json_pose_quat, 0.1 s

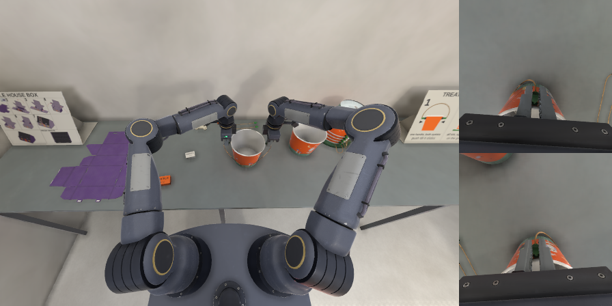R 564 -199 136, 0 -1 -100, -100 2 0, 10. L 570 13 137, 1 1 -100, 100 -2 0, 10. Base. Head 0 54. Camera 47 -1 776, 58 0 -81, 0 -100 0
{"right": {"position": [0.564, -0.199, 0.136], "rotation": [0.003, 0.700, -0.714, 0.001], "gripper": 0.010}, "left": {"position": [0.570, 0.013, 0.137], "rotation": [0.000, -0.712, -0.702, -0.004], "gripper": 0.010}, "base": [0.000, 0.000, 0.000], "head": [-0.002, 0.950]}

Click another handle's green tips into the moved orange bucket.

{"right": {"position": [0.564, -0.196, 0.136], "rotation": [0.001, 0.700, -0.714, 0.000], "gripper": 0.000}, "left": {"position": [0.570, 0.010, 0.136], "rotation": [-0.001, -0.713, -0.701, -0.002], "gripper": 0.000}, "head": [-0.001, 0.950]}
